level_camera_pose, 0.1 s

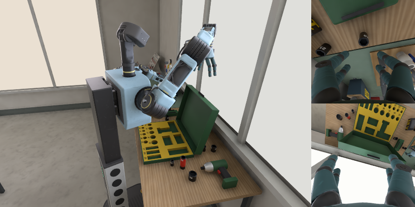R 283 278 970, 0 100 0, -48 0 88, 112, tips 19 -66 131, 19 66 131, -19 66 131, -19 -66 131. L 131 725 1476, 3 95 31, -100 0 7, 62, tips 19 39 131, 19 -39 131, -19 -39 131, -19 39 131. Base. Camera 812, 0 45 89, 100 1 0
R571570492500600500452500588112t500500500i500500500m500500500r500500500 L533681619503595531400500507062t500500500i500500500m500500500r500500500 B500500500

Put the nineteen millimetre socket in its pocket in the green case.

L533683618502595530400500507049t500489500i500510500m500510500r500490500
